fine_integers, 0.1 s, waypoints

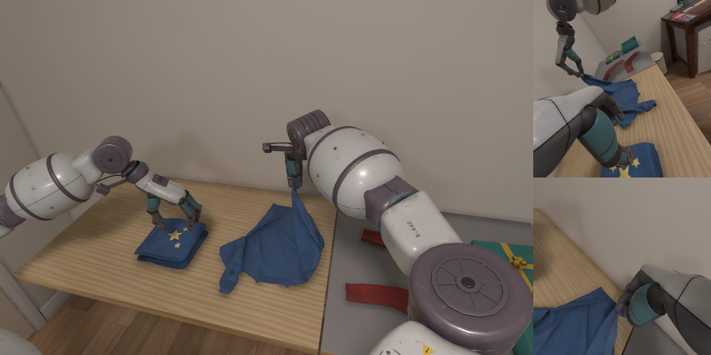R 938 -43 221, -1 0 -100, 90 43 0, 0, tips 15 62 148, 29 63 153, 4 68 156. L 704 228 164, 0 0 -100, -43 90 0, 60, tips 22 -18 153, 30 -98 154, 6 -98 155. Camera 226 -302 752, 75 37 -56, 42 -91 -4
93804,-4266,22118,-16719,-26514,17,0,1474,6177,14828,2902,6279,15333,414,6842,15562,70394,22818,16374,-6925,30639,-30,6011,2151,-1774,15329,3010,-9843,15447,579,-9809,15469

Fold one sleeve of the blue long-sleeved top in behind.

93547,1108,19118,-15881,-26977,-100,0,2546,8558,13631,2893,4301,14315,645,5412,14810,70500,22788,16265,-6702,30660,-8,6037,2177,-1740,15328,3006,-9865,15449,585,-9777,15463
